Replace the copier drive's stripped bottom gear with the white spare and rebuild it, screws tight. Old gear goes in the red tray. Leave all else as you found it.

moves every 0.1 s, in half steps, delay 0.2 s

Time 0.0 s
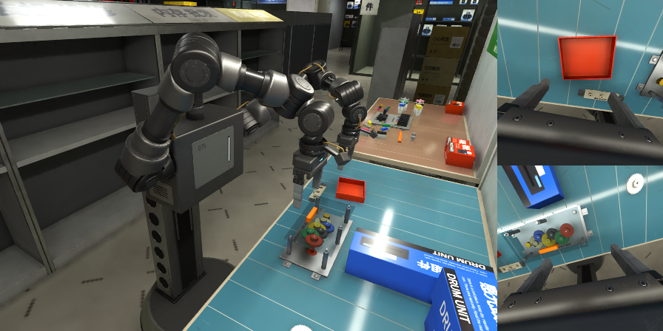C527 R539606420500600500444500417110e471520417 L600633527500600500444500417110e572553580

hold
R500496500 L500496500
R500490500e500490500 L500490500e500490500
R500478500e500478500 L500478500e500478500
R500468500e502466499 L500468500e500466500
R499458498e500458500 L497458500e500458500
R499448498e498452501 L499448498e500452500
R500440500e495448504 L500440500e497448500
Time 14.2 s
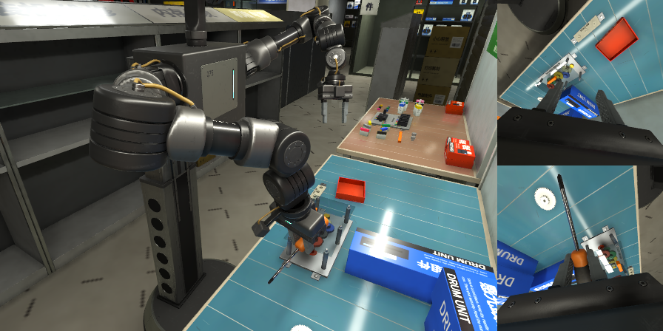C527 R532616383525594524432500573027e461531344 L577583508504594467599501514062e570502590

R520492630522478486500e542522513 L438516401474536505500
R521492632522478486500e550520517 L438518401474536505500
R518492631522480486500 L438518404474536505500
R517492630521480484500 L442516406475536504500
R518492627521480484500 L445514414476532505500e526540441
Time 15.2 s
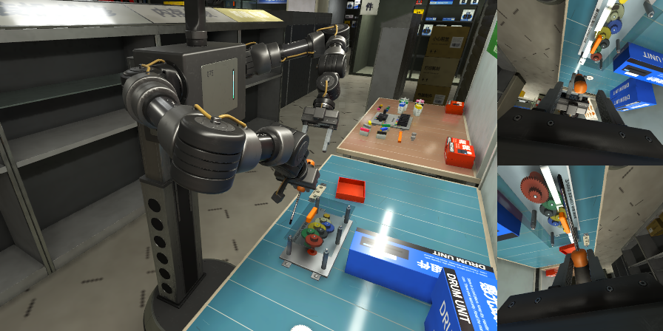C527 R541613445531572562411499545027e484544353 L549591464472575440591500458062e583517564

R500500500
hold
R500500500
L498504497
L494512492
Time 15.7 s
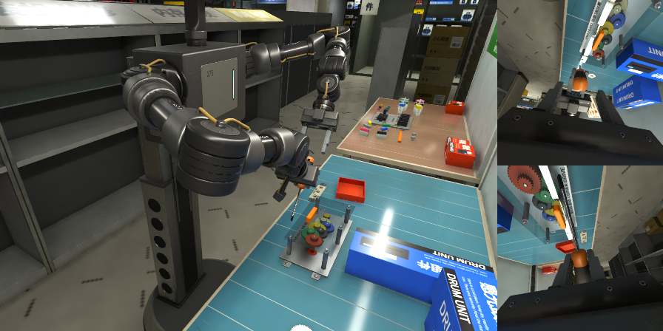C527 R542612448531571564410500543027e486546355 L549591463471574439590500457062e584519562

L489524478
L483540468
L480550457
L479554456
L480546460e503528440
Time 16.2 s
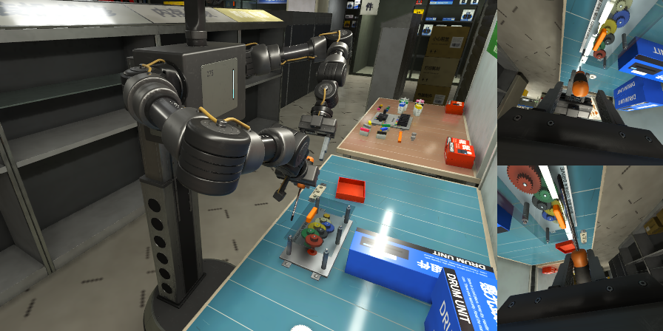C527 R542612448531571564410500543027e486546355 L546597458471574439590500457062e585522557

L484538469500500500500e502522456
L490526480
L494514489
L496504495
hold
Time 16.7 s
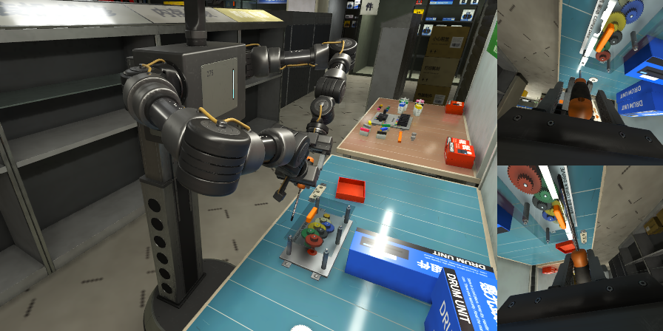C527 R542612448531571564410500543027e486546355 L543606450471574440590500457062e586529545

hold
L500500500500500500460
L500500500500500500460
L501500502500500500460
L500500503500500500460
L498500501500500500460
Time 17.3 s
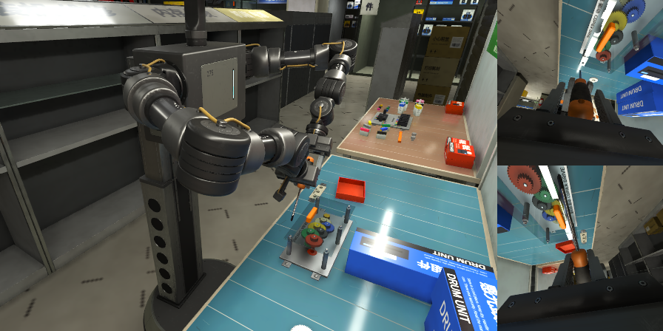C527 R542612448531571564410500543027e486546355 L542607450471574440590500457049e586530544

hold
hold
hold
R502500499500500500528
hold
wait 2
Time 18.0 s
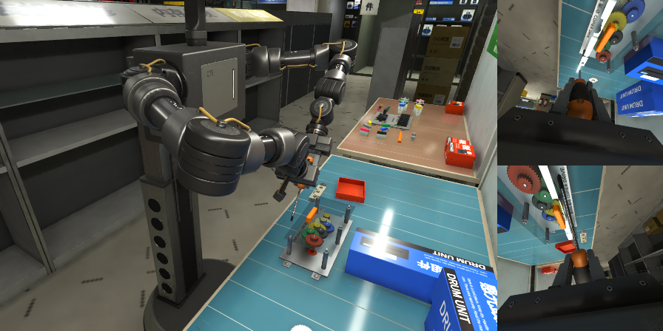C527 R541612448530571564410500543027e486546355 L542607450471574439590500457033e586530545

hold
hold
R496492495
R490480483
R482458463
R472436443e439446466
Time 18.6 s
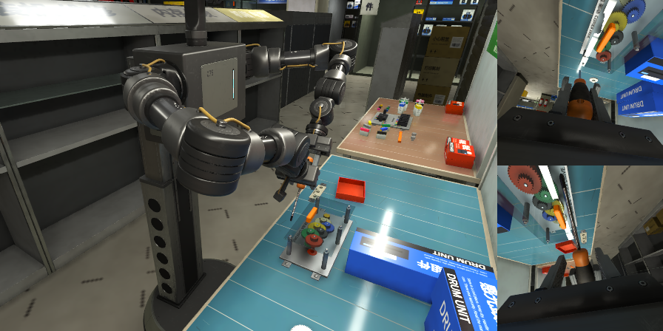C527 R542612448530571564410500543055e485546354 L542607450471574440590500457033e586530544

R469432438
R473444450
R484466472 L500498500
R495484486
R500496497
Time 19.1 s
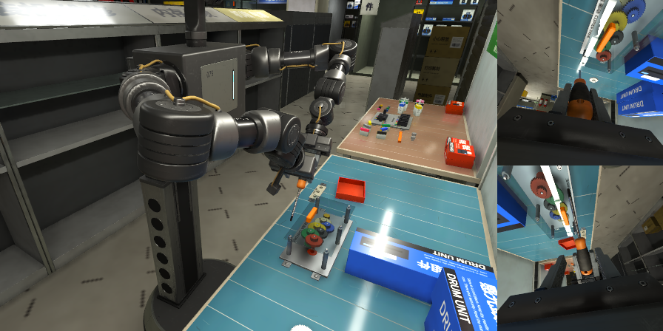C527 R536599436531571564410500543055e472536348 L542607450471574440590500457033e586530545

hold
hold
R498500501 B499500499
B494500491
B485500475
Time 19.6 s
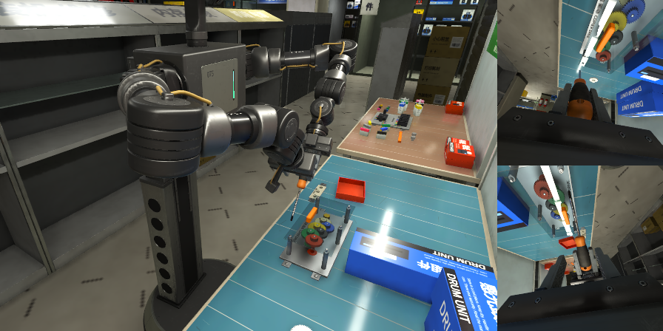C527 R535597434530571564410500543055e470535347 L542607450471574440590500457033e586530545

B475501455
R490496500 L490496500 B466502438
R488496497499502498500 B460503427
B458503425
L498498501 B460503429
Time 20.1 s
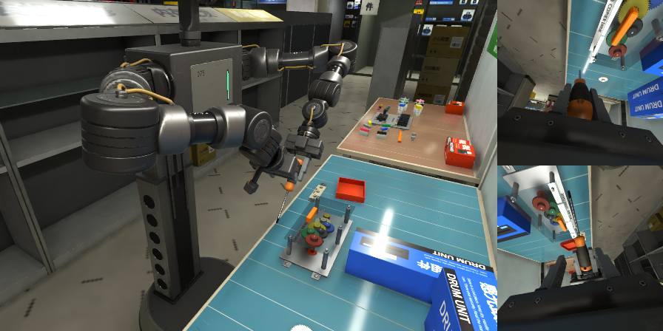C527 R525598432534571561413499549055e447535350 L533607446466574442587501450033e581530535

B464503437
B473502451
B482502469
R504502499 L504502499
R509502498 L509502498
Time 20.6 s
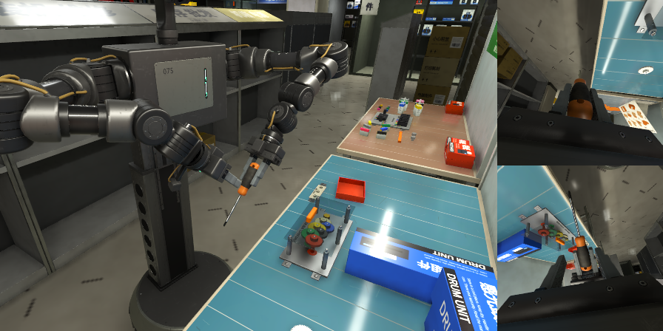C527 R485597426550571550429501570055e396535363 L497606438453574452571500430033e569530513

hold
L506500501
L497498502
hold
hold
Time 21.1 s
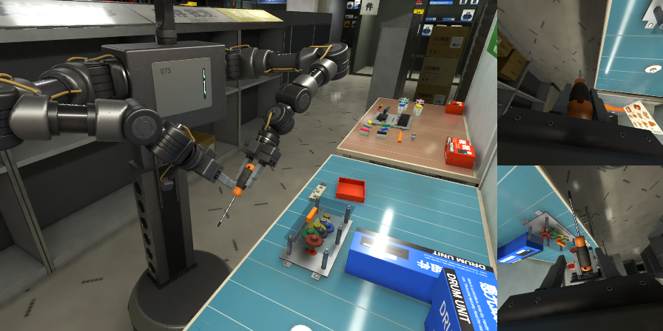C527 R484598426550571549430500572055e393535365 L496607437452574453570501429033e568530512

hold
hold
hold
hold
R487504492497500502500 L498492501 B500500500
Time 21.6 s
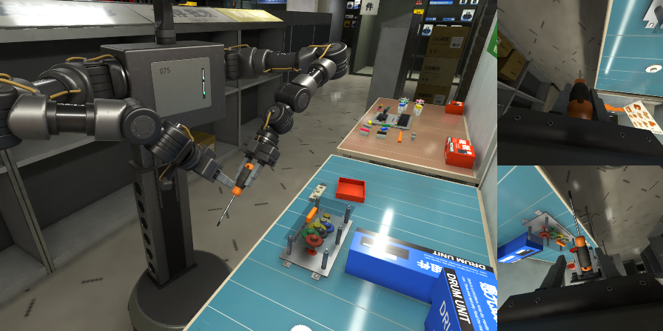C527 R483597426550571549430500572055e393535365 L495607438452574453570500429033e568530512

R477510482495500506500 L500484500
R454518465487500512500 L506474498502506496500
R433526450482500519500 L512470496504512492500
R412534436478500524500 L523474490508520487500
R400538427475500526500e451476504 L530482487510524483500
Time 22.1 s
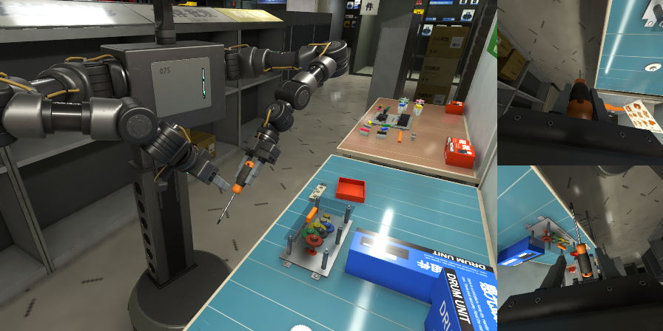C527 R479599423548575546430500572055e390533365 L496604438452575454569500428033e568528512

R397540422473500528500e455476506 L539492486513530480500
R397540422473500528500e455478506 L542498486513532478500
R398540424473500528500 L545500486515534476500
R398540424473500528500 L544500485512534476500
R397538422473498530500 L545498484512534476500
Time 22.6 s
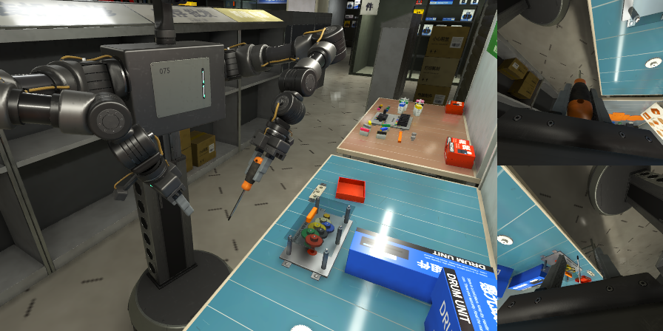C527 R459607407533589531430500572055e378528367 L502600435454583469555498416033e562517507

R397536422472500529500 L545500484511532474500
R403534428475500526500e476498505 L545500484508532474500
R415530436478500524500 L545500484505534474500
R438520451483500518500 L547498482502534473500
R460512470487500512500 L548500481502534473500
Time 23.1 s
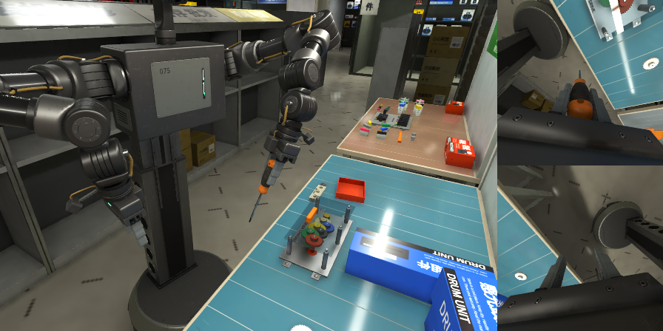C527 R432617387509599509430500571055e370528368 L514601431468594490526499403033e551507495

R479506486 L548498481502534473500
L547498480501532474500
L543498480499530476500e462494473
L538502484500526477500e469502476
L530506490501520484500
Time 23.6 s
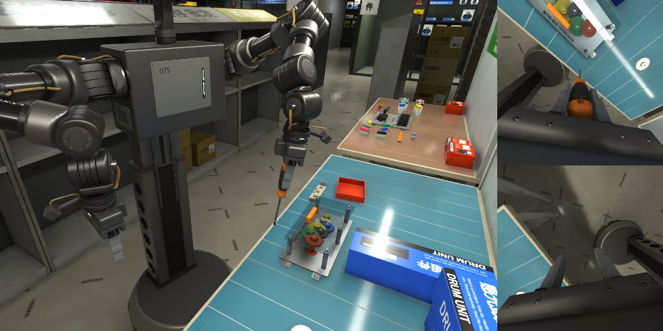C527 R422620380500600500430500571055e368529368 L526600426488599499497499400033e538501485

L522508493500512490500
L512508496499506496500
L504508499500502497500
hold
R500500500
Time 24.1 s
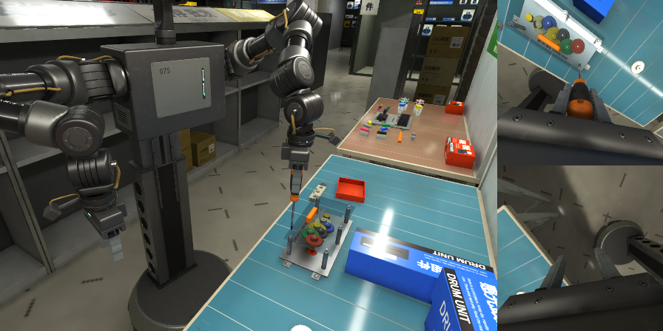C527 R422620380500600500430500571055e368529368 L532601423500600500482500402033e534502481

hold
hold
hold
L500500500500460500500
L500502500500422500500e524530502
L500504500500398500500
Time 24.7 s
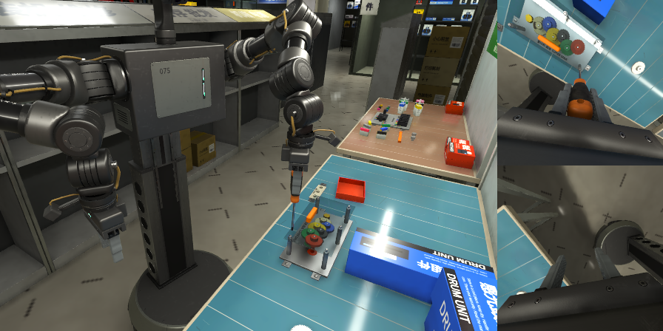C527 R422620380500600500430500571055e368529368 L532602423501600500482500402033e533503481

L501504502500400500500
L501504502500426500500
L498504501500454500500
L497508502500468500500
L496510501500464500500
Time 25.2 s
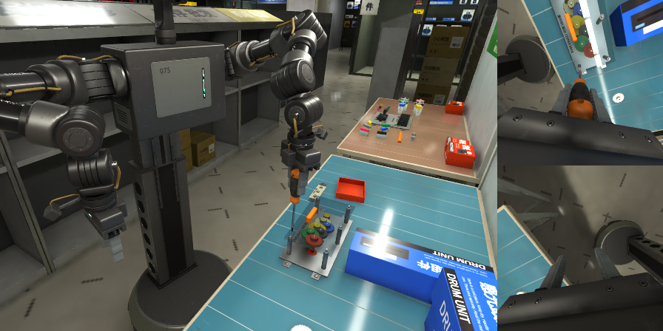C527 R423620380500600500430500571055e368529368 L533603423500600500549500413033e538509481

L498512501500462500500
L498514501500464500500
L498516501500476500500
L498514501500488500500
L498512501
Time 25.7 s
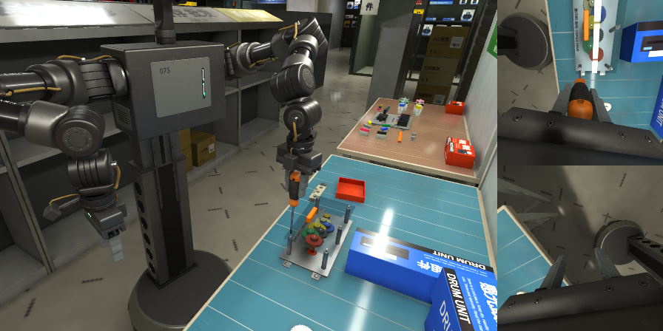C527 R422620380500600500430500571055e368529368 L532606424500600501573500432033e540513481

L498510501500492500500
L501506502500456500500
L501504502500416500500
L501504502500390500500e512524503
L501504502501384502500
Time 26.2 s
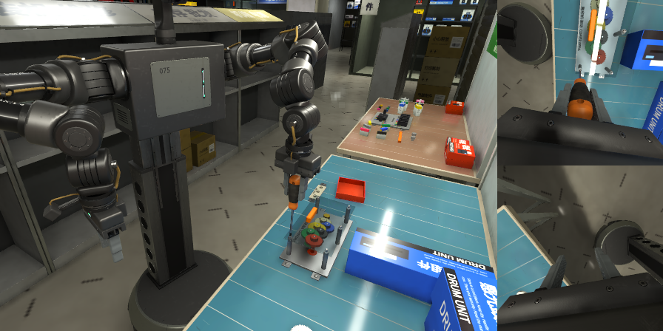C527 R422620380500600500430500571055e368529368 L532608424501600500579500438033e540515481

L501504502500384500500e508520501
L500504503500384500500e503506500
L500504503500384500500e504504502
L500504503501382502500e501500502
L498504501501382502500e501500502
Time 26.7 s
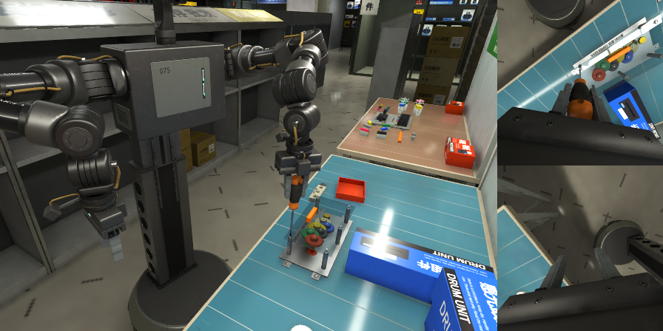C527 R422620380500600500430500571055e368529368 L532608424500600500595500532033e542520481

L498504501501384502500e500500500
L498504501500384500500e503506500
L498504501501384502500e503506500
L498504501501384502500e501502502
L498504501501382502500e501500502
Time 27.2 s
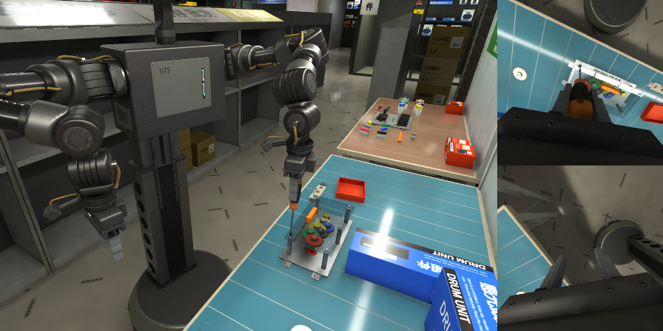C527 R422620380500600500430500571055e368529368 L532608424500600500526500596033e543519481

L498504501500384500500e501500502
L498504501500384500500e503506500
L500504500500384503500e503504500
L500504500500382503500e503504500
L500504500500384503500e500500500
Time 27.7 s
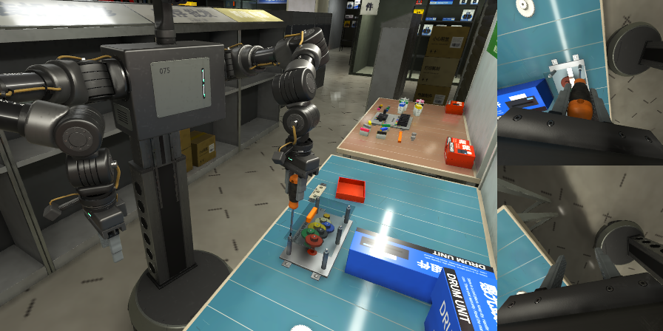C527 R422620380500600500430500571055e368529368 L532608424500600500436501577033e543519482

L499504498500384500500e497498500
L499504498500384500500e499504498
L499504498500390500500
L500504500498426501500
hold
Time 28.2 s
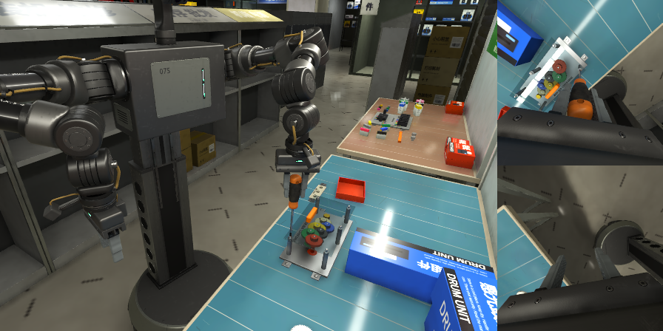C527 R422620380500600500430500571055e368529368 L532608424501600500400501490033e543519481

hold
hold
L500504500500500500500
L499502498
L500496500
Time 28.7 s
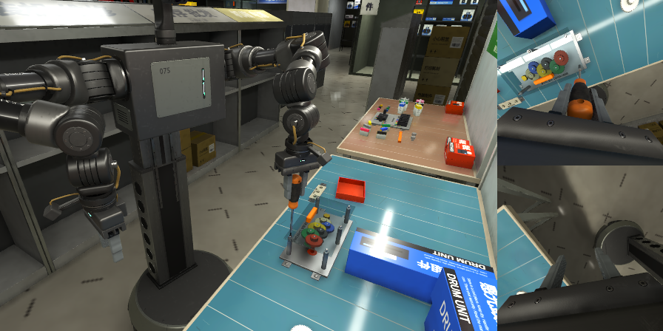C527 R422620380500600500430500571055e368529368 L532608424501600499409500459033e544521482

L500494500501524502500
L500492500501570502500e493478500
L500496500500608500500e487466500
L498498501499622498500
L500498503500624500500
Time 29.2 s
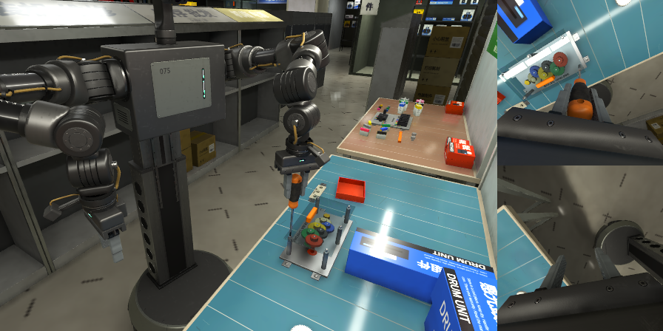C527 R422620380500600500430500571055e368529368 L532607424500600500405500468033e543520481

L501498502500624500500
L503498500500624500500e483470498
L500500500500624500500
L498498501500624500500
L498500501500626500500e492488499
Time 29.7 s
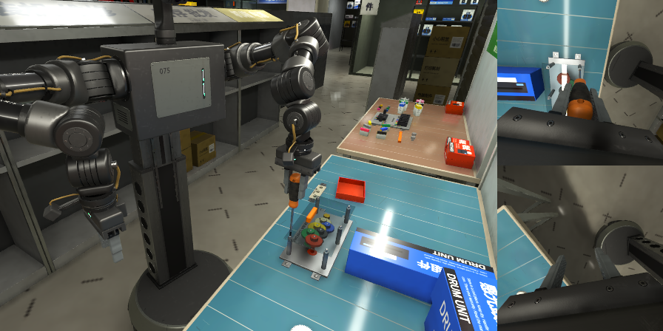C527 R422620380500600500430500571055e368529368 L532607424500600500430500571033e540512481

L501500502500626500500e497496500
L503500500500626500500e500500500
L503500500500624500500e497496500
L502498499500624500500e497498500
L500498500500626500500e500500500
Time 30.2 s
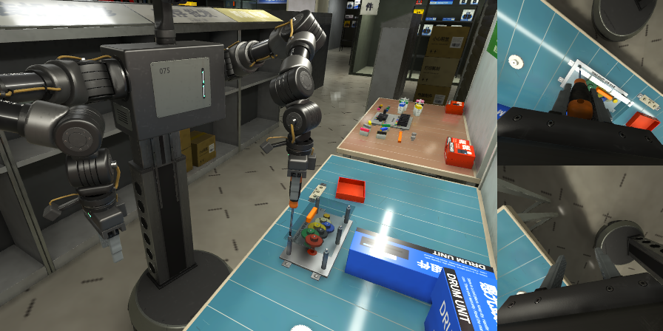C527 R422620380500600500430500571055e368529368 L532607424500600500527500596033e537509481

L500498500500624500500e500502500
L500500500500624500500e500500500
L500500500500626500500e500500500
L500498500500624500500e499500498
L500500500500624500500
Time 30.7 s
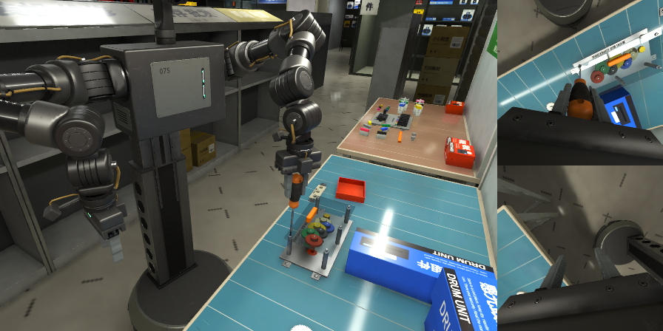C527 R422620380500600500430500571055e368529368 L532607424500600501597500525033e537509480

L500500500500624500500e497498500
L500498500500626500500e503502500
L498500501500600500500
L500500500500554500500
L500500500500518500500
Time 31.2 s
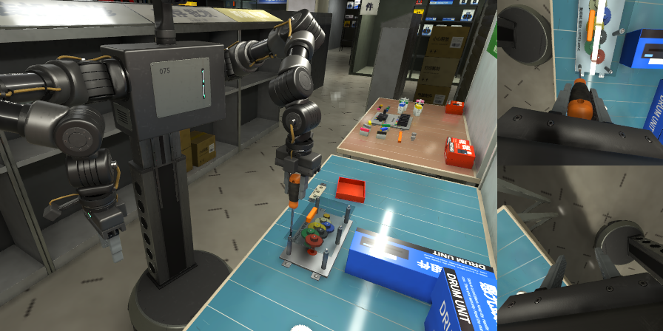C527 R422620380500600500430500571055e368529368 L532607424501600500570500429033e537509480

hold
hold
L500504503500516500500
L500510503500522500500e507514500
L500508503500480500500e518532501
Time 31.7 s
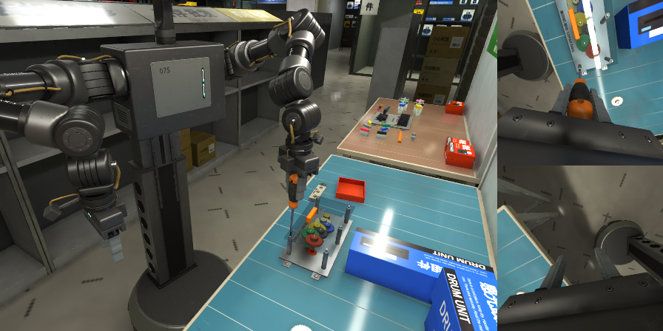C527 R422620380500600500430500571055e368529368 L532607424501600500551500414033e536508480

L500504500500422500500e522536503
L501504502500384503500
L501504502500374503500
L501504502498372501500e514526502
L501504502500374500500
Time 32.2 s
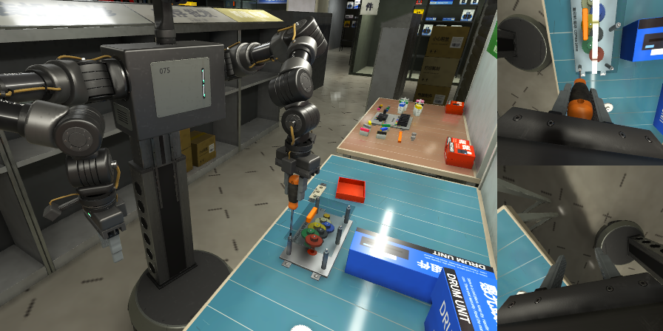C527 R422620380500600500430500571055e368529368 L532608424501600500569499428033e539514480

L501504502500374500500
L501504502500372500500e512524503
L500504503500372500500e504506502
L500504503500372500500e502500503
L498504501500374500500e501500502
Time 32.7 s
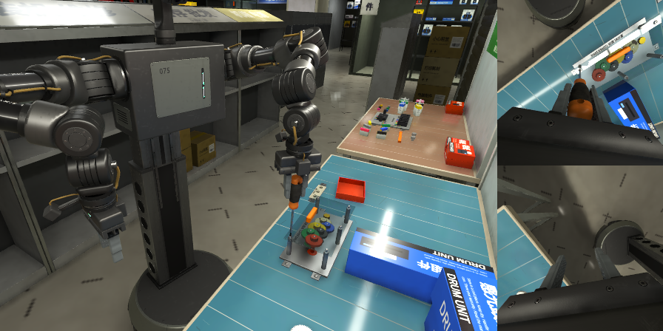C527 R422620380500600500430500571055e368529368 L532608424500600501594500533033e542519481

L498504501501374502500e503504500
L500504500501372502500e503506500
L500504500501372502500e501500502
L498504501500372500500
L498504501500372500500e502500503
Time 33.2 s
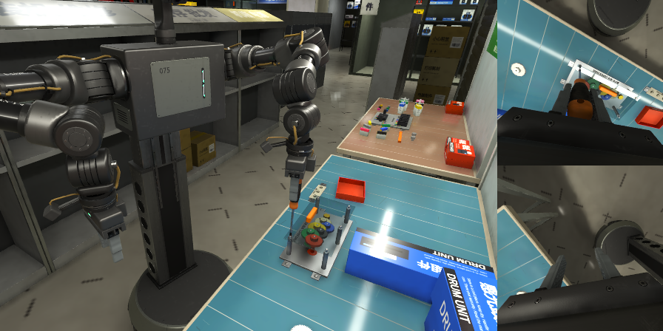C527 R422620380500600500430500571055e368529368 L532608424500600500519500598033e543519481

L498504501500374500500e501500502
L500504500500374503500e501498502
L500504500501372502500e500502500
L500504500501372502500e504508502
L498504501500372500500e500502500
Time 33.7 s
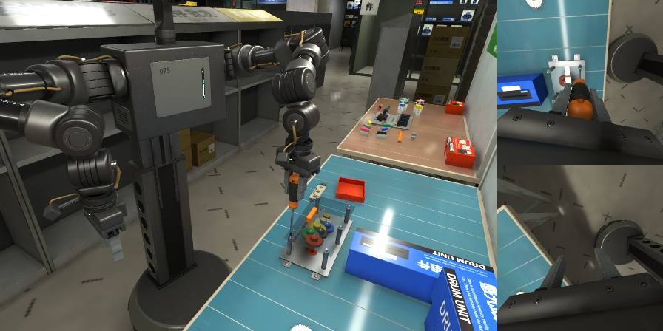C527 R422620380500600500430500571055e368529368 L532608424500600499424501565033e543519482

L498504501500380500500e501500502
L501504502501420502500
L501504502501464502500
hold
hold
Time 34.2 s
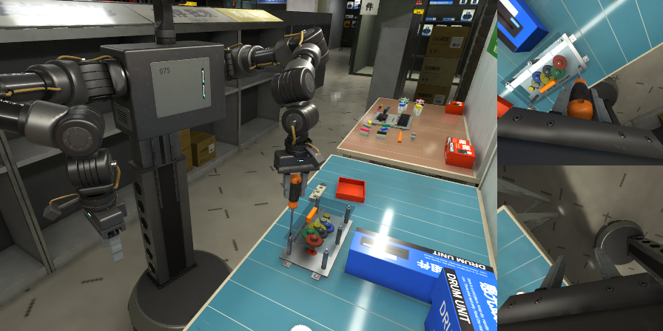C527 R422620380500600500430500571055e368529368 L531608424501600499403501476033e543519481

hold
L498498501
L498494501501506502500
L500492503501546502500
L500494503500590500500
L501496502500618500500e488468501
